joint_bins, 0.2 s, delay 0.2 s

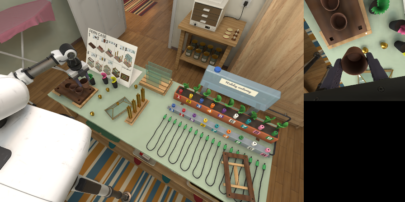R joints -86 99 77 118 -105 -97 77, 612 181 172, 0 -1 -100, 93 -36 0, 50. Torso joints 614. Base. Camera 118 -395 916, 54 15 -83, 29 -96 1

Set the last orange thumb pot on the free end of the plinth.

123 125 134 108 136 130 148 107 128 128 128 128
